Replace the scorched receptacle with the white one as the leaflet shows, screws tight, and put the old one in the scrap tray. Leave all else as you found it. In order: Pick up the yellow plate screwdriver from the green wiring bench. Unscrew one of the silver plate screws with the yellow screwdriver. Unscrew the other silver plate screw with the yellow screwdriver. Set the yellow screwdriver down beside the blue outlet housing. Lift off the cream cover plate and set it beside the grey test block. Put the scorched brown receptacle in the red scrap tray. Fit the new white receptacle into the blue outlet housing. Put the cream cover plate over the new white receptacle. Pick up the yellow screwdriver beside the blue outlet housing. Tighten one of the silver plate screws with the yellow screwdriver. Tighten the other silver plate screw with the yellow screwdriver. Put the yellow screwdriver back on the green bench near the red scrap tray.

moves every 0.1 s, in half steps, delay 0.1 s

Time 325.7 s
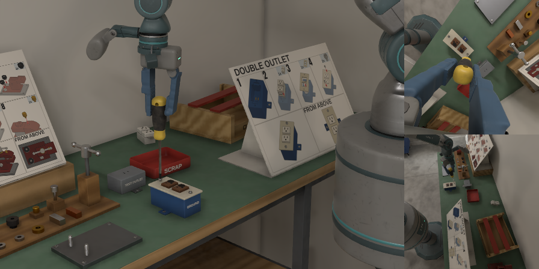C520 R469618616496600500405496531031e550498609

R507502489500386500500
R509502490500382500500
R510502492500382500500
R512502493500380500500
R514502497500380500500
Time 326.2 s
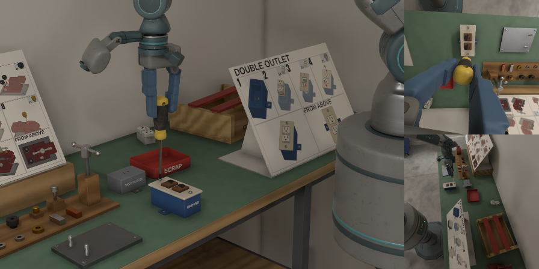C520 R470618613497600497421496439031e549498609

R515502499500380500500
R513502502500382500500
R511502502500390500500
R509502501500430500500
R504502501500474500500
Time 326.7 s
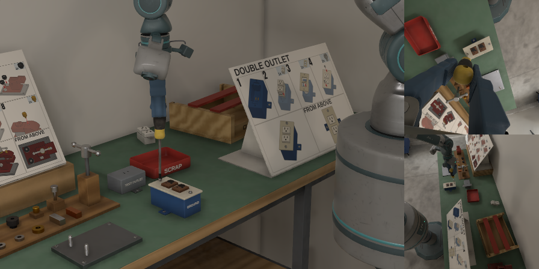C520 R473618613502600496518496402031e549498609

hold
hold
R507502502501450502500
R510502505501402502500
R509502507500386500500
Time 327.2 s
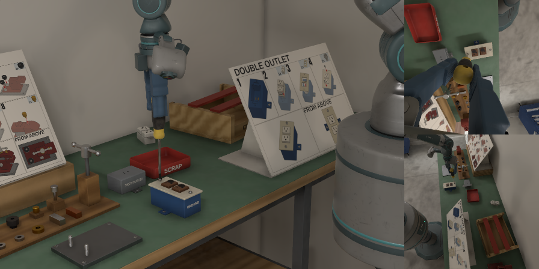C520 R473618614503600497542496409031e549498609

R506502511500386500500
R504502511500384500500
R503502509501384502500
R501502508501384502500
R498502507501384502500
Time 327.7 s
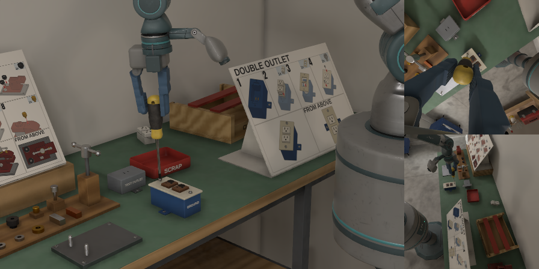C520 R474618616504600500600496495031e549498609

R496502508500384500500
R496502506500386500500
R495502504501386502500
R496500501501396502500
R500494500501452502500
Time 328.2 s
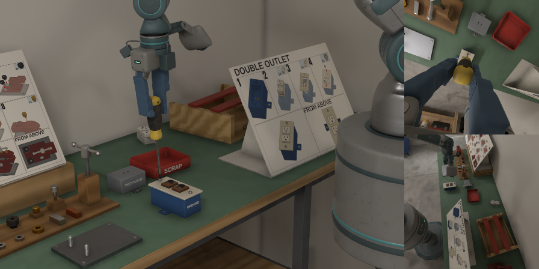C520 R472618618501600504551496586031e549498609

R506486500500516500500
R510484498500566500500
R511490496500596500500
R511496494500608500500
R510496492499610498500
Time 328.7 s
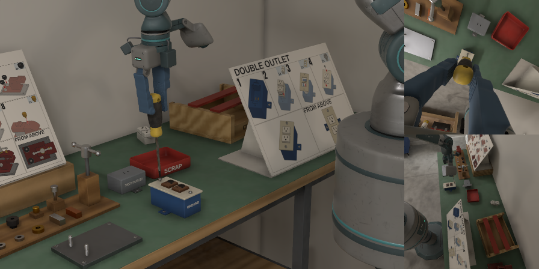C520 R473617618502600504569496572031e550498609

R509496490499608498500
R507498491500608500500
R505498490498608501500
R502496489498608501500
R501496491500608500500
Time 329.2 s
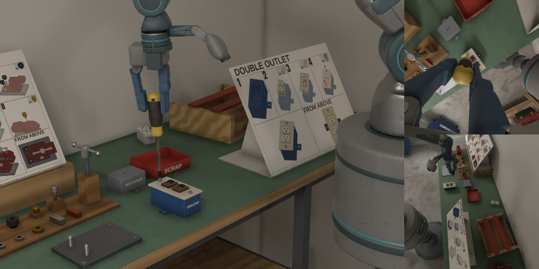C520 R474617616504600500597496477031e550498609

R498498490500610500500
R497498491498610501500
R495496493499608503500
R496496495501608502500
R495498498500604500500
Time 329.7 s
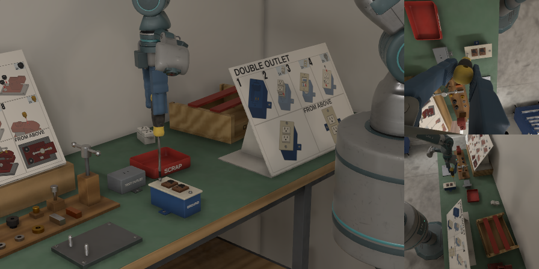C520 R473617613502600496528496404031e550498609

R496506499501582502500
R498512501501548502500
R506508498501482502500
R510502498501424502500
R511502502500398500500
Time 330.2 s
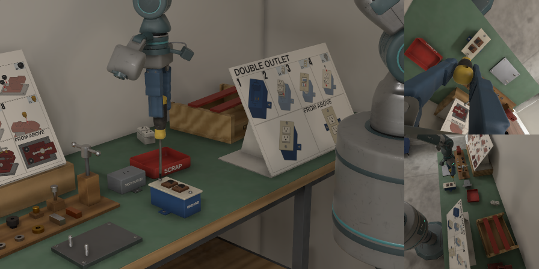C520 R472618613500600496477496403031e549498609

R510502505500394500500
R509502507500392500500
R509502507500392500500
R507502508500394500500
R505502509501394502500
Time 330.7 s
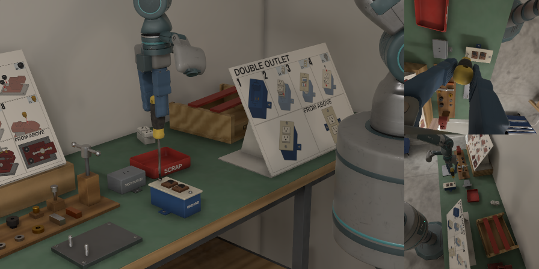C520 R474618614503600498568496427031e549498609

R505502509501392502500
R503502508501392502500
R499502509500394500500
R498502507500394500500
R498502507501392502500
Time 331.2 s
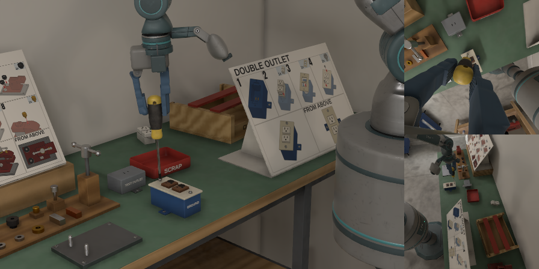C520 R474618617504600501598496518031e549498609

R498502505501392502500
R495502504500394500500
R494502502500400500500
R498502501500438500500
R502502499501478502500
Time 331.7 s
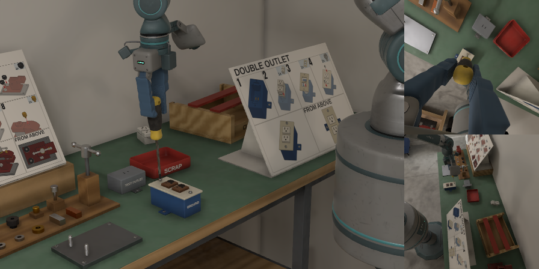C520 R472618618501600504539496592031e549498609

hold
hold
R504492501500518500500
R508482497500542500500
R513480495500574500500
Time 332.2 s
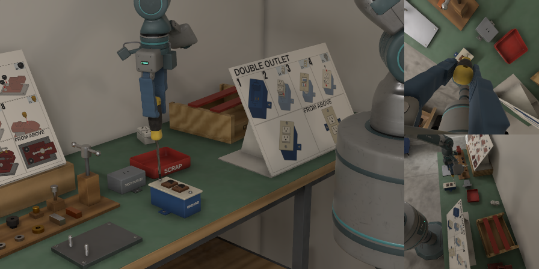C520 R472618618500600504536496593031e550498609

R516484492500602500500
R519490487500614500500
R520494480499616498500
R523496475497616499500
R524496472498616501500
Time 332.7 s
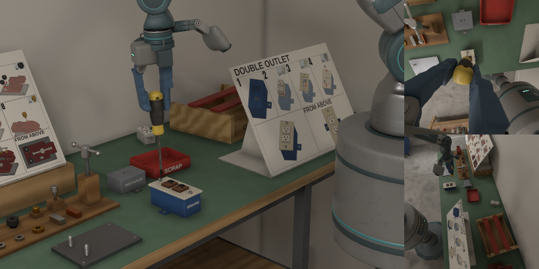C520 R475615615503600503596496527031e552496608

R524494472500616500500
R523494470500616500500
R520498467498616501500
R520498467498616501500
R520496472498616501500
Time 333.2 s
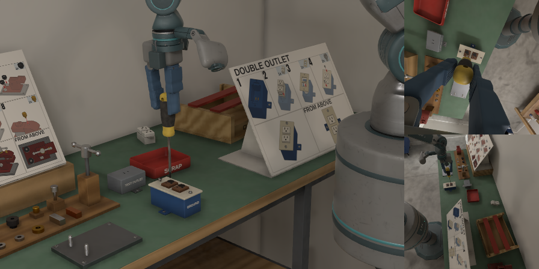C520 R481615607503600498566497425031e556494606

R518498472498616501500
R516498475500616500500
R515498477500616500500
R512498481501616502500
R512500485501616502500
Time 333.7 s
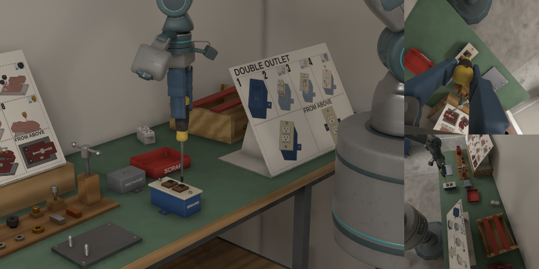C520 R485615600500600496462496407031e560491603

R511500490501616502500
R511500496501616502500
R509500501500616500500
R508502504500616500500
R506502506502616499500
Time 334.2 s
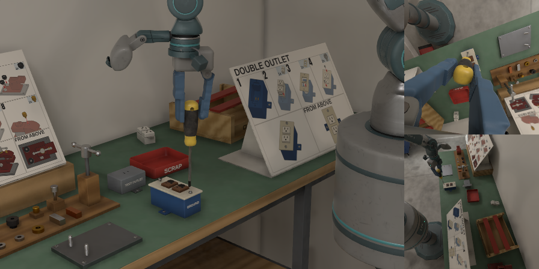C520 R487616598496600498400496493031e563490602

R505500509502616499500
R507500508502616499500
R507500508502608499500
R506500504502566499500
R504498501500522500500
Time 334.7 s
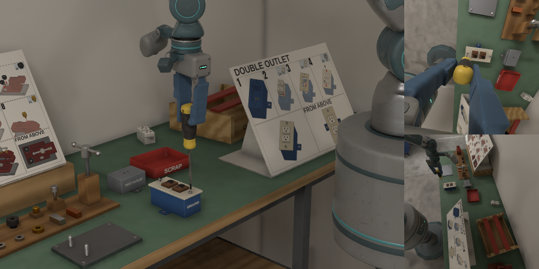C520 R488617600497600503448496585031e562490602

hold
R504496501500500500500
R504496501500502500500
hold
hold
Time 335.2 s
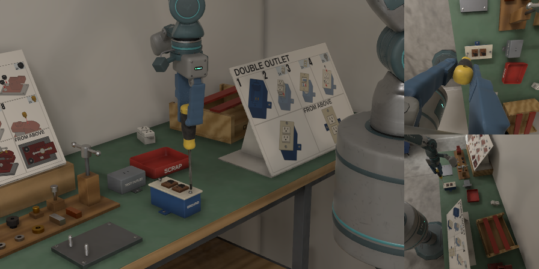C520 R488617601497600503457496590031e562490602

R502506499500520500500
R503514501500528500500
R499510498500480500500
R498504494500424500500
R497504492500400500500
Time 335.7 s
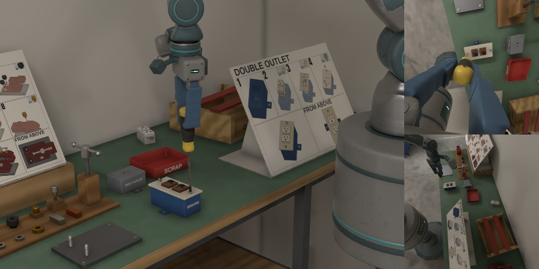C520 R488619601498600503459496591031e561491601

R499504492500394500500
R503502490498394501500
R505502490499394503500
R507502491501394502500
R507502491500394500500
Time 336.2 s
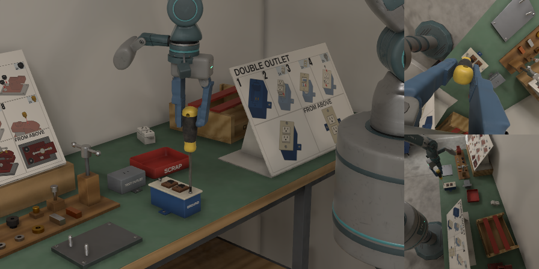C520 R487619598496600499402496517031e561491601

R508502493500394500500
R509502495500394500500
R511502496500394500500
R511502496500394500500
R512502498501394502500
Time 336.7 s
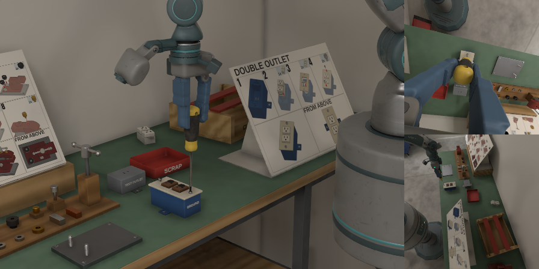C520 R488619596498600496433496426031e561491602

R513502500501394502500
R511502502501394502500
R510504505501402502500
R508504504501438502500
R504504501503478501500
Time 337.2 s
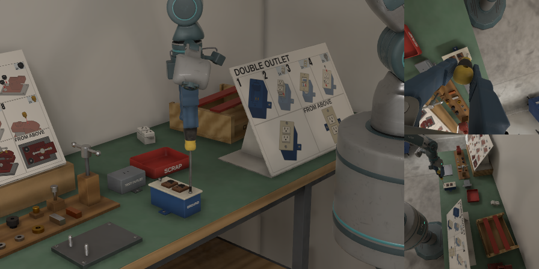C520 R491619596502600496524495403031e561491602

hold
hold
R506502504501450502500
R511502507501400502500
R509502507501382502500
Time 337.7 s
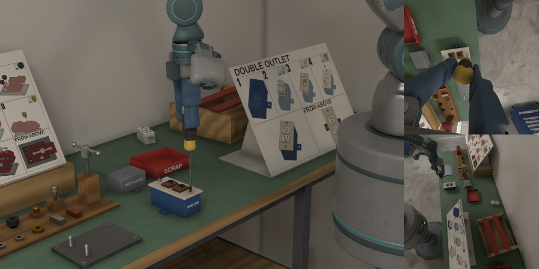C520 R491619596503600497546495411031e560491601

R505502509500382500500
R503502509500382500500
R502502510501382502500
R501504508501382502500
R496502508501380502500
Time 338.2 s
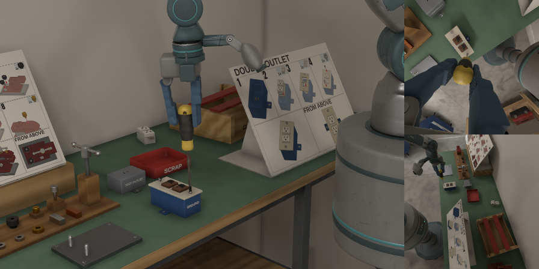C520 R492619599505600501600495503031e561491601

R496504506498380501500
R493504505498382501500
R494504502499382503500
R496502499499394503500
R499494498499452503500
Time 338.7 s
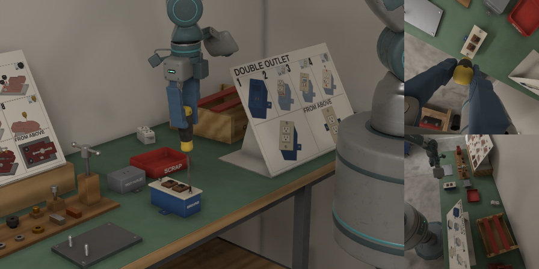C520 R490619601501600504541496591031e560491601

R506486498501516502500
R510484498501566502500
R515490499498594501500
R512496498497604499500
R509498495499606498500
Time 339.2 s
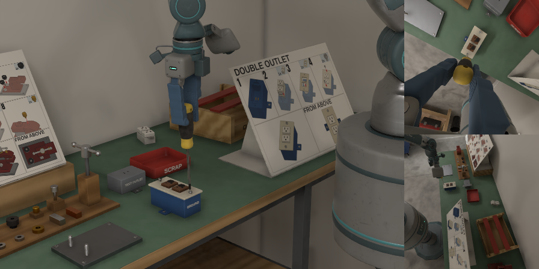C520 R491617601501600504559496581031e562490601

R507498491500606500500
R509498490500606500500
R509496490499606498500
R505496490499606498500
R501498491500606500500
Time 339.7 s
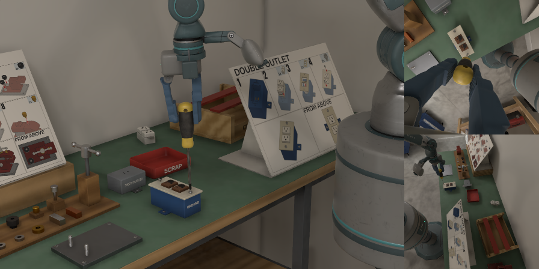C520 R492617599504600501600496492031e562490601

R500498489499606503500
R498496490499606503500
R497496492500606500500
R495498493500606500500
R494498496501606502500
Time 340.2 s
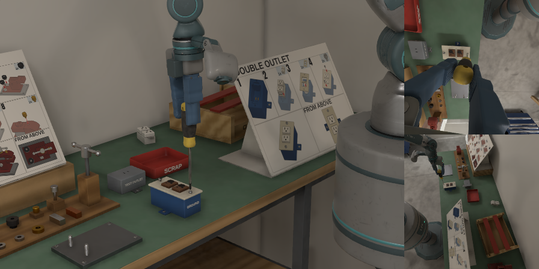C520 R491617596503600497545496411031e562490601

R495496498501606502500
R495496498501606502500
R494496500501606502500
R492496503501606502500
R496496506501606502500
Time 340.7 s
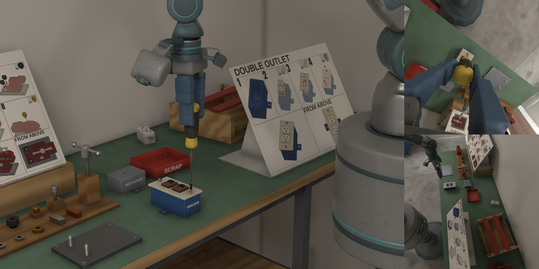C520 R489617596499600496448496415031e562490601

R496498506501606502500
R496498508501606502500
R499498509500602500500
R500506506502580499500
R503512503502546499500
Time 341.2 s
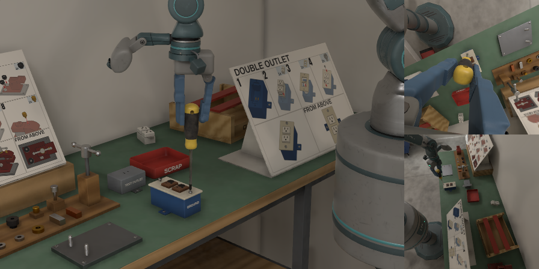C520 R487617598496600498400496499031e562490602

R503510497503478501500
R505502492500416500500
R507504491500388500500
R510504492500384500500
R512504493500384500500
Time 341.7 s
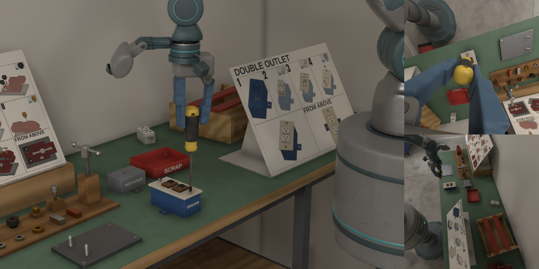C520 R487619597497600498406496467031e561491601

R513504495500382500500
R514504497500382500500
R513504500500382500500
R513504502500382500500
R512504504500384500500
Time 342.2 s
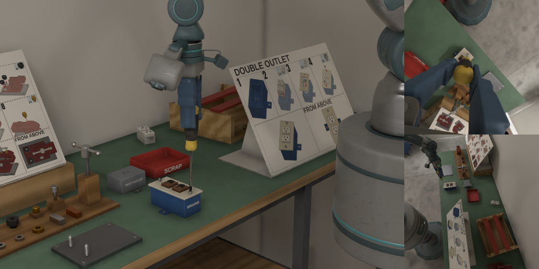C520 R490619595501600496487496401031e561491601

R511504507501384502500
R509504507501382502500
R508504510500382500500
R505504509500382500500
R503504509501382502500
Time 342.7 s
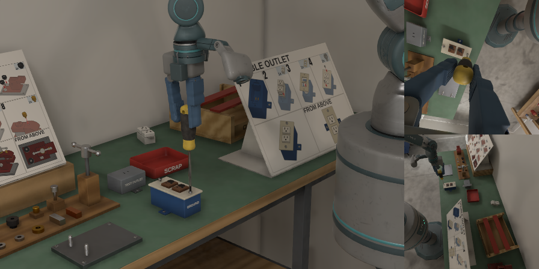C520 R492619597504600499582496443031e561491601

R502504510501382502500
R499504509501384502500
R496504508500384500500
R496504506501382502500
R495504504499382503500
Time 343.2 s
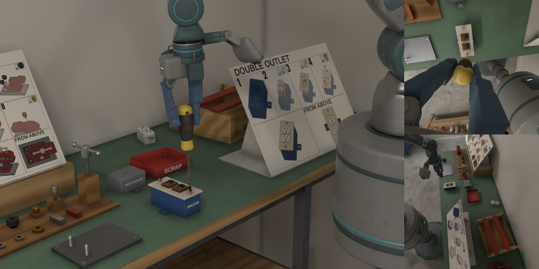C520 R491619600504600503588495548031e560491601

R494504502499382503500
R494504500501392502500
R497504499501432502500
hold
hold
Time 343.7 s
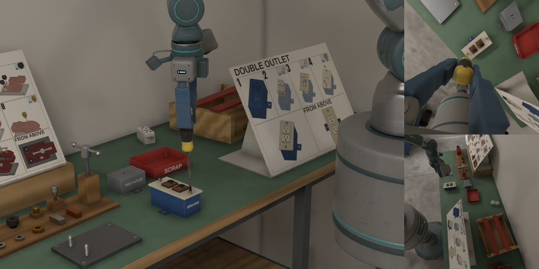C520 R489619601500600505513496599031e561491601

hold
R504494501500518500500
R506486500500540500500
R510484498501570502500
R514490497500594500500
